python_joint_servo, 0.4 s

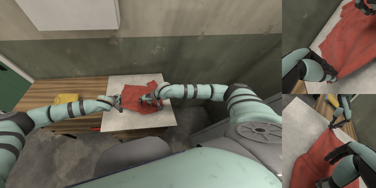R joints 43 59 -65 119 63 -54 32, 381 -130 65, -2 -2 -100, 58 81 -3, 45, tips 11 10 105, 20 66 107, 2 69 106. L joints 57 39 -80 108 43 -72 92, 437 43 50, 2 -1 -100, -92 40 -3, 0, tips 11 -34 106, 18 -42 105, 2 -42 106. Torso joints 324. Base. Head -14 52. Camera 92 -19 623, 55 -15 -82, -24 -97 1
right.servo_j([0.744, 1.021, -1.139, 2.072, 1.102, -0.937, 0.567])
right.gripper.move(0.045)
right.move_thumb(0.011, 0.010, 0.105)
right.move_index(0.020, 0.066, 0.107)
right.move_middle(0.002, 0.069, 0.106)
left.servo_j([1.003, 0.689, -1.404, 1.880, 0.742, -1.252, 1.607])
left.gripper.move(0.000)
left.move_thumb(0.011, -0.034, 0.106)
left.move_index(0.018, -0.042, 0.105)
left.move_middle(0.002, -0.042, 0.106)
torso.move(0.324)
base.move(0.000, 0.000, 0.000)
head.move(-0.243, 0.908)

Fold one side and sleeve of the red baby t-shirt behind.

right.servo_j([0.723, 1.001, -1.105, 2.111, 1.037, -1.107, 0.861])
right.gripper.move(0.054)
right.move_thumb(0.012, 0.006, 0.104)
right.move_index(0.019, 0.072, 0.105)
right.move_middle(0.002, 0.073, 0.106)
left.move_thumb(0.015, -0.061, 0.095)
left.move_index(0.016, -0.027, 0.098)
left.move_middle(0.004, -0.033, 0.101)
head.move(-0.243, 0.907)
